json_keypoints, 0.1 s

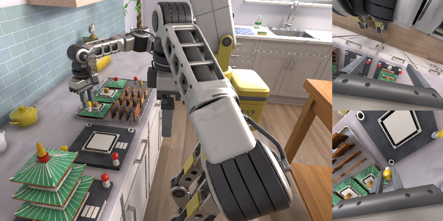R 525 -79 1043, -1 -1 -100, 46 89 -1, 23. L 200 260 1233, 0 0 -100, 0 100 0, 110. Base. Camera 206 669 1516, -1 -84 -55, -100 -2 4
{"right": {"points": [526.0, -78.5, 1163.4, 515.5, -98.2, 1043.6, 535.2, -60.2, 1043.3]}, "left": {"points": [199.5, 259.7, 1352.6, 199.7, 324.6, 1232.5, 200.0, 194.6, 1232.6]}, "base": [0.0, 0.0, 0.000]}

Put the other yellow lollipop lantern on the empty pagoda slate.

{"right": {"points": [533.1, -67.3, 1133.4, 524.1, -85.7, 1013.5, 542.8, -49.5, 1013.4]}, "left": {"points": [199.4, 259.3, 1352.7, 199.6, 324.1, 1232.6, 199.8, 194.1, 1232.8]}, "base": [-0.3, -0.1, 0.000]}
